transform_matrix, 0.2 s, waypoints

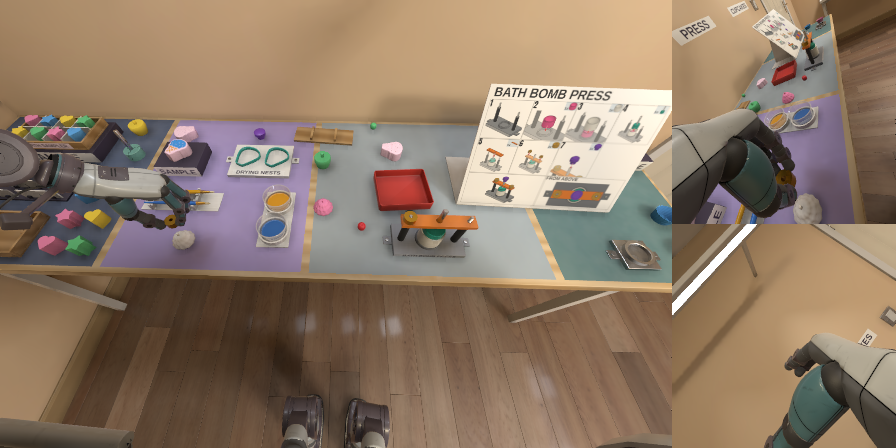R 528 -435 654, 63 78 5, 76 -62 20, 119, tips 21 -14 152, 30 130 154, 6 130 155. L 465 401 113, 0 -1 -100, -55 83 -1, 19, tips 21 -36 153, 34 -74 155, 8 -76 155. Base. Head 4 59. Camera 192 5 588, 52 4 -85, 8 -100 0
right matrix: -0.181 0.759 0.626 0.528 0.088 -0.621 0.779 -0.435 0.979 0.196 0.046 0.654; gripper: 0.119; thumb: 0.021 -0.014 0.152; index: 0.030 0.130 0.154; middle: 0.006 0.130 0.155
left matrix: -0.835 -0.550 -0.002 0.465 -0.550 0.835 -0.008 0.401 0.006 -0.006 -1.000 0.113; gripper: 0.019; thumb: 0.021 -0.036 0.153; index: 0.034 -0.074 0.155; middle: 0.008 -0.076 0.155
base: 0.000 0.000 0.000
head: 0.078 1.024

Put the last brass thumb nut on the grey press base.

right matrix: -0.179 0.759 0.626 0.528 0.089 -0.622 0.778 -0.435 0.980 0.195 0.044 0.653
left matrix: -0.846 -0.533 0.002 0.482 -0.533 0.846 -0.007 0.347 0.002 -0.007 -1.000 0.123; gripper: 0.005; thumb: 0.022 -0.051 0.149; index: 0.033 -0.067 0.153; middle: 0.008 -0.069 0.152
